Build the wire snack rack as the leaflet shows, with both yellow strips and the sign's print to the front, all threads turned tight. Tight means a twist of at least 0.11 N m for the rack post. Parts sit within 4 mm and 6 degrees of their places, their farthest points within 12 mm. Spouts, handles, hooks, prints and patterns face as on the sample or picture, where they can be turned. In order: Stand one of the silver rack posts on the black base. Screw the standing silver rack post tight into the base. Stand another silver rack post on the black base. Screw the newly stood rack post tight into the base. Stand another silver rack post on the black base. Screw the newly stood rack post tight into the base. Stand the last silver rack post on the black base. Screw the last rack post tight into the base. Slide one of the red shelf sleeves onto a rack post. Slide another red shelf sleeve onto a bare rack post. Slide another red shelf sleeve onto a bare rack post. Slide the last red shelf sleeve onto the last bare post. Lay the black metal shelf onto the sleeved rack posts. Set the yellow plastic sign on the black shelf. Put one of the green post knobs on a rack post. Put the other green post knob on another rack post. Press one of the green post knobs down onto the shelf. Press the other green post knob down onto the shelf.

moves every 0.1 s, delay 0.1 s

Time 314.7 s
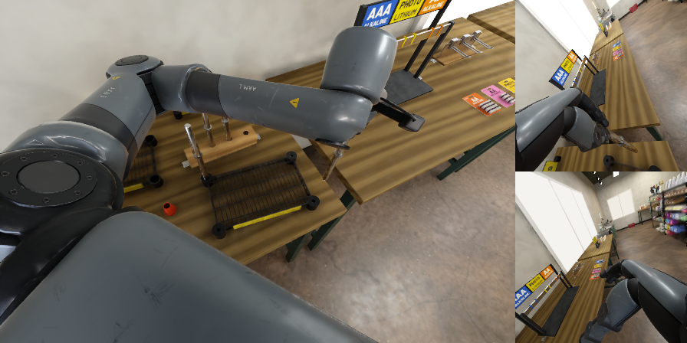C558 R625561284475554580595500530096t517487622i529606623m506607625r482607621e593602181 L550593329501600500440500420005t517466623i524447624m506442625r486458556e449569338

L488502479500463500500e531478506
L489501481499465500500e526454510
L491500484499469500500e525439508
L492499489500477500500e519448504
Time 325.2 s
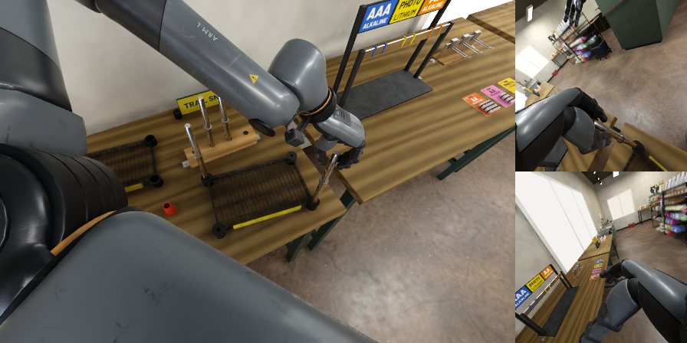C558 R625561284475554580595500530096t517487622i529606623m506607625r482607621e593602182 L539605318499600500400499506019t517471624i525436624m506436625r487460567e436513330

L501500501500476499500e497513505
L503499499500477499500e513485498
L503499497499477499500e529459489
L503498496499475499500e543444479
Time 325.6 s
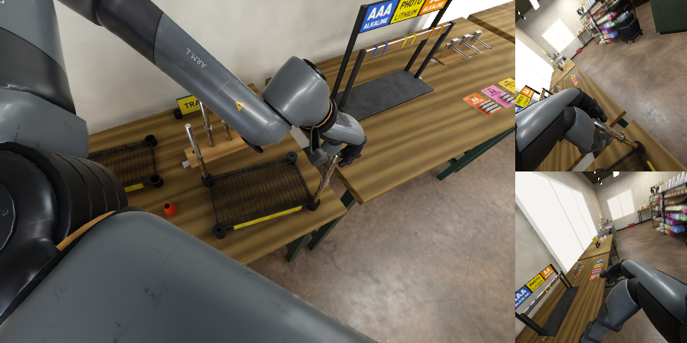C558 R625560284475554580595500530096t517487622i529606623m506607625r482607621e594602181 L540605317500600500404500472019t517471624i525436624m506436625r487460567e436516331

L503498497499471499500e557437467
L503499498499467499500e568437451
L503499498499465499500e572446438
L503498499499460499500e567461433
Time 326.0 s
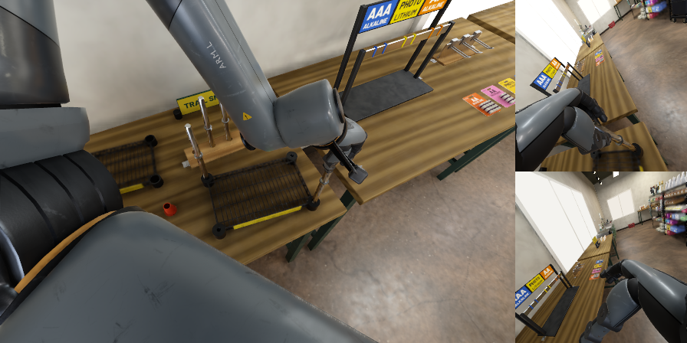C558 R625561284475554580595500530096t517487622i529606623m506607625r482607621e593602181 L540605317500600500426500433019t517471624i525436624m506436625r487460567e459491318

L503498500499455499500t500498500i500501500m500502500e551482452
L502499500499451499500t500495500i500504500m500505500e531504489
L499501500498450499500t500495500i500504500m500505500e522516513
L497503499498464500500t500495500i500505500m500501499
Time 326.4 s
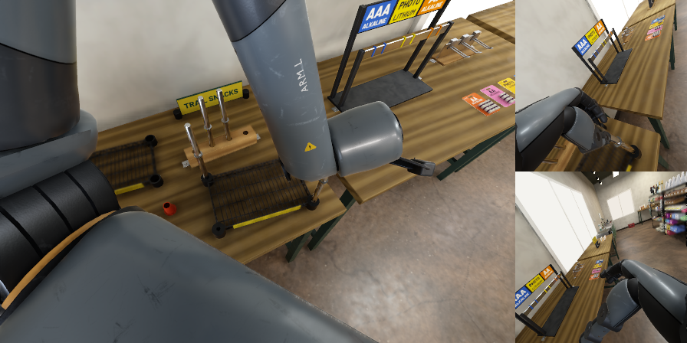C558 R625561284475554580595500530096t517487622i529606623m506607625r482607621e593602182 L540604319501600501485501401015t517468624i525438625m506436626r487460567e480482301

L498502497498484501500t500496500i500505500
Lt500496500i500505500
Lt500495500i500505500
L500500498t500495500i499506500
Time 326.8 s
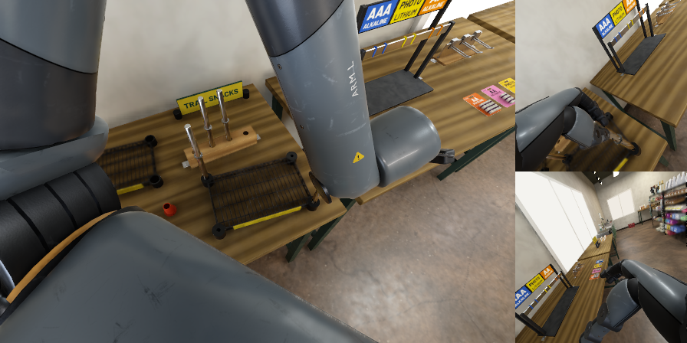C558 R625561284475554580595500530096t517487622i529606623m506607625r482607621e593602181 L540605318500600500508500400008t517463624i524443625m506434625r487460567e484485302

L500500500500516500500t500499499i500504499
L499500500501538500500t501490496i500506497m500507497r500500499
L499500497501544500500t503480491i499507496m500512495r500500497e480487491
L497500497501538500500t503475489i499509495m500512495e494481470
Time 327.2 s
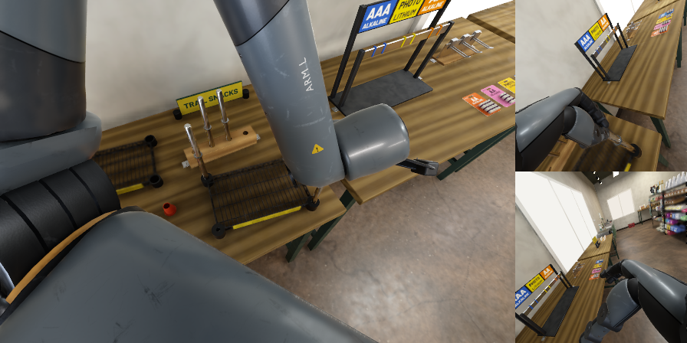C558 R625561284475554580595500530096t517487622i529606623m506607625r482607621e593602181 L540605318500600500466500406002t517461623i524449623m506437624r487460565e478483302

L497500498501533501500r500500497
L497500500500534502500t502478490m500512495r500500497e455515543
L496500502500541501500t502480491i499508497r500500497e430534566
L493500506501548500500t502482493i500506498m500511496r500500497e428542555
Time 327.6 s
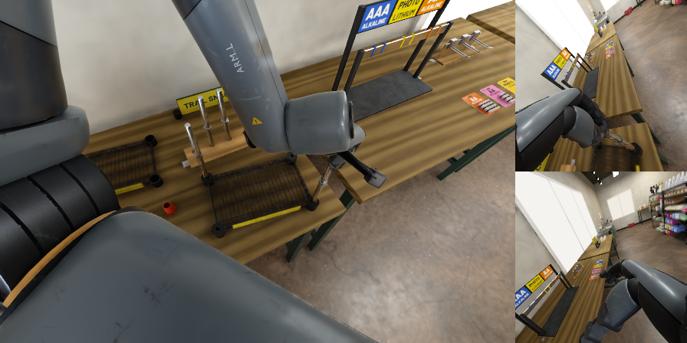C558 R625561284475554580595500530096t517487622i529606623m506607625r482607621e592602183 L539605317499600500428499431000t517459623i524449623m506436624r487460562e469483307

L494500506501552500500t501480491i499507497m500512495r500500497e443536534
L496501503501553501500t501479490i499509496e465525518
L498501502501552501500m500514494r500499498
L498501502500551501500
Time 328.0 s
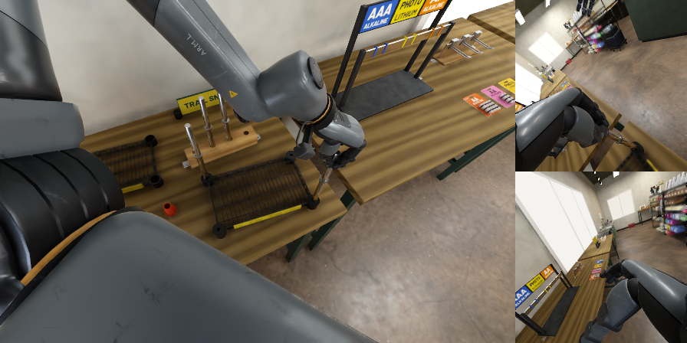C558 R625560284475554580595500530096t517487622i529606623m506607625r482607621e594602182 L539604317500600501400500501000t518459622i524449623m506436624r487460559e447497322

L499501503500551501500e510517515
L499501503500553501500m500513495r500499499e512529522
L499501504501554502500e516537525
L500502504501554503500e526534521
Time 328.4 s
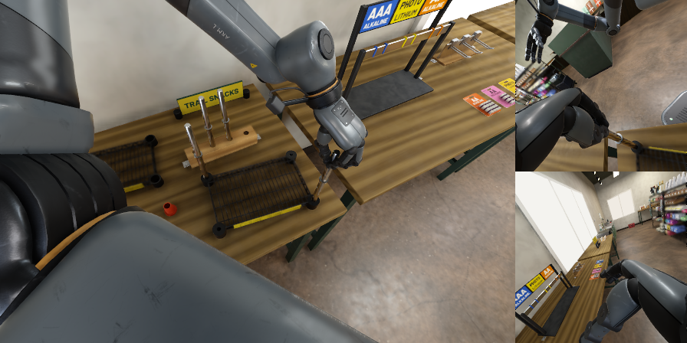C558 R625561284475554580595500530096t517487622i529606623m506607625r482607621e594602181 L538604318501600501438500578000t518459622i524449623m506437624r487458557e451509331

L501502504501554503500
L502501502500554502500
R500500500 L503501501500555502500
L504501500501555502500
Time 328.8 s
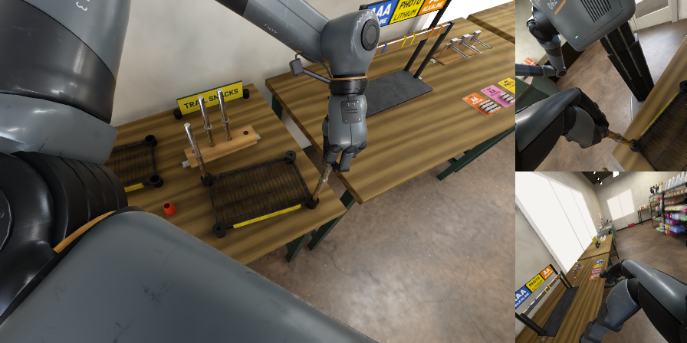C558 R625561284475554580595500530096t517487622i529606623m506607625r482607621e593602182 L538604320501600500503500600000t518459622i524449623m506437624r487458557e462515334

L505501499501554502500e547503490
L505501497501555502500e543499486
L505500496502556502500e537496484
L504500495502555502500t500482493i499507497m500509496r500499499e530494484
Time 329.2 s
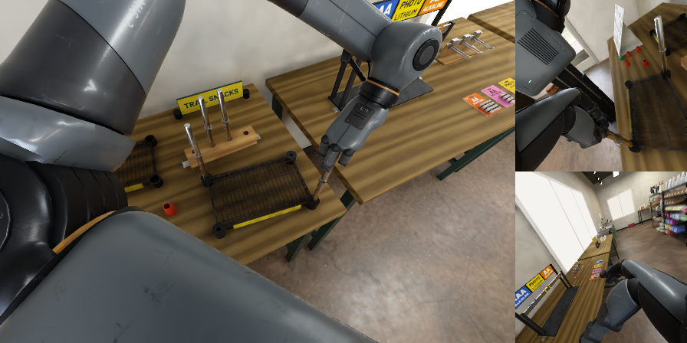C558 R625561283475554580595500530096t517487622i529606623m506607625r482607621e593602181 L539604321501600500581499558000t518459622i524449623m506438624r487458557e484516329

L504500494501555502500t500493498i500503499m500503499r500499500e524490483
L503500494501552501500t500500499i500499500m500499500r500501500e517487484
L502500495501535501500t500500499r500501501
L501500495500515501500t499501500i500498500m500498500
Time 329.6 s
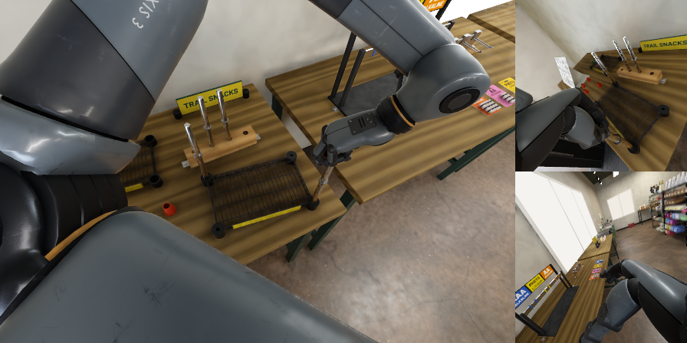C558 R625561284475554580595500530096t517487622i529606623m506607625r482607621e593602181 L540604320500600500600500496003t519462623i524448623m506437624r487458557e490513324

L500500496500504500500t499501500i500497500m500497500
L500500497500501500500t499505500i501493500m500495500r500500501
L501500497t498508500i501491501m500497500r500501505
Lt498509500i501492501m500499500r500501505
